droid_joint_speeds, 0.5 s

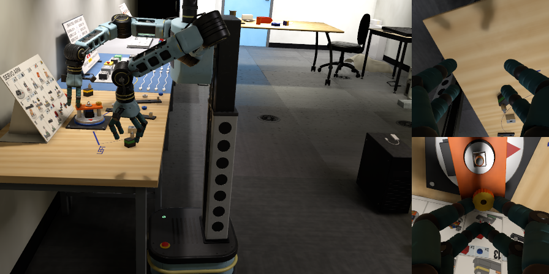R joints 94 12 -110 73 -84 70 139, 544 -25 96, 9 2 -100, -19 98 0, 17, tips 17 -13 130, 19 20 130, -19 4 130, -19 -5 130. L joints 31 121 -55 124 114 -62 163, 281 439 135, -6 -17 -98, 94 -34 0, 54, tips 19 35 131, 19 -35 131, -19 -35 131, -19 35 131. Torso joints 702. Base. Camera 201 1788 674, -13 -92 -37, -99 11 6

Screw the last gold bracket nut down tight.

[0.00, 0.01, 0.00, 0.02, -0.01, -0.01, 0.10, 0.99, 0.000, 0.000, 0.000, 0.000, 0.000, 0.000, 0.000, 0.000, 0.000, 0.000, 0.000, 0.000, 0.00, 0.00, 0.00, 0.00, 0.00, 0.00, 0.00, 0.51, 0.000, 0.000, 0.000, 0.000, 0.000, 0.000, 0.000, 0.000, 0.000, 0.000, 0.000, 0.000, 0.000, 0.000, 0.000, 0.000]
